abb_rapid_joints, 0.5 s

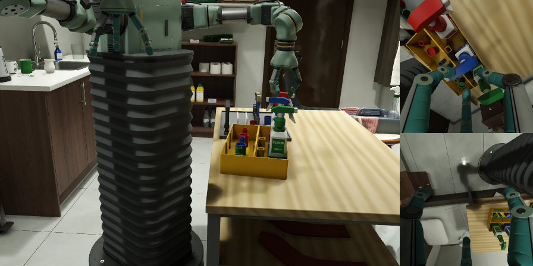R joints 111 71 -81 125 -121 140 95, 339 -345 438, 0 0 -100, 0 100 0, 142, tips 0 -82 147, 71 41 147, -71 41 147. L joints 95 38 -100 93 -117 102 46, 529 211 267, -3 2 -100, 92 39 -2, 47, tips 0 32 146, 28 -16 147, -27 -15 146. Torso joints 491. Base. Camera 1130 -933 525, -62 72 -31, 75 66 1
T_ROB_R: MoveAbsJ [111.4,70.8,-81.2,125.3,-120.5,139.9,95.1], vmax, fine, tool0;
T_ROB_R: g_MoveTo 142.1;
T_ROB_R: Set_thumb [0.0,-81.8,146.7];
T_ROB_R: Set_index [70.7,40.8,146.7];
T_ROB_R: Set_middle [-70.7,40.8,146.7];
T_ROB_L: MoveAbsJ [95.3,37.6,-100.3,93.1,-117.4,101.8,46.2], vmax, fine, tool0;
T_ROB_L: g_MoveTo 47.4;
T_ROB_L: Set_thumb [0.0,31.9,146.3];
T_ROB_L: Set_index [27.8,-15.8,146.5];
T_ROB_L: Set_middle [-27.2,-15.4,146.0];
Set_torso [490.9];
Set_base [0.0,0.0,0.0];

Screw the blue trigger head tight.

T_ROB_L: MoveAbsJ [89.2,40.0,-90.7,94.2,-124.6,107.6,110.0], vmax, fine, tool0;
T_ROB_L: g_MoveTo 47.6;
T_ROB_L: Set_thumb [0.0,31.4,146.5];
T_ROB_L: Set_index [27.9,-15.5,146.6];
T_ROB_L: Set_middle [-27.5,-15.6,146.1];
Set_base [0.0,-0.1,0.0];
